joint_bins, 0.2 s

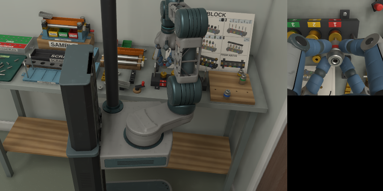R joints -24 -71 -2 116 -1 67 -29, 182 370 127, 0 0 -100, -57 82 0, 24, tips 0 -21 157, 21 0 157, 0 22 157, -21 0 157. Torso joints 545. Base. Camera -25 -837 963, 7 75 -65, 100 -7 3

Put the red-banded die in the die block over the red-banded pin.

129 127 132 134 128 118 128 14 128 128 128 128 128 128 128 128 128 128 128 128 128 128 128 128
